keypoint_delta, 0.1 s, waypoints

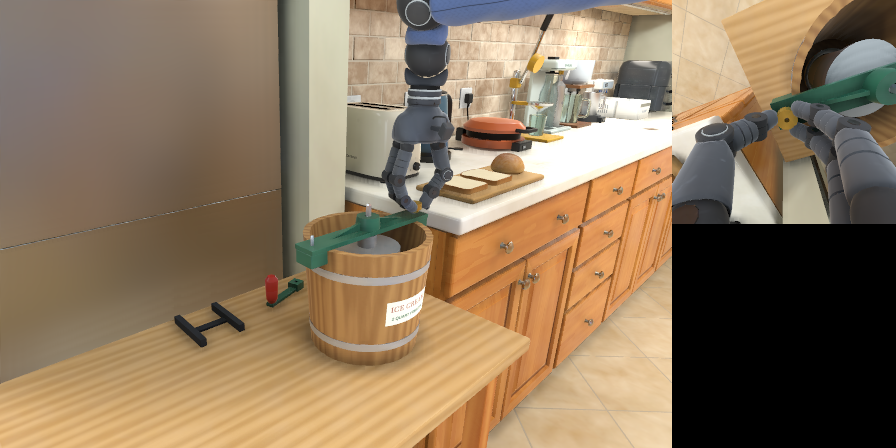R 160 268 897, 0 100 -1, -94 0 -35, 14, tips 0 -19 176, 15 18 178, -15 18 178. Base. Camera 513, 1 34 94, 100 -2 0

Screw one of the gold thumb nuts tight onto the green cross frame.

R498500500490499489514500514t500509497i500493498m500490497 B500500499
